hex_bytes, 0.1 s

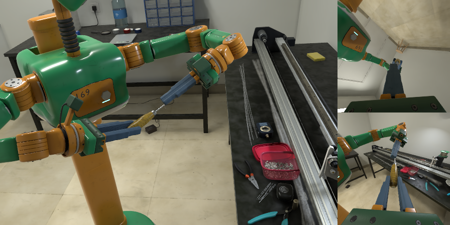R -124 389 579, 71 31 63, 62 13 -77, 19. L -39 357 649, -83 40 -40, 56 51 -66, 0. Camera 661, -5 52 85, 100 9 0

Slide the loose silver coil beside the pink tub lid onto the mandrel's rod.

8077F67F27F07CE80BFF77FE7FC8087F67F4806FFF
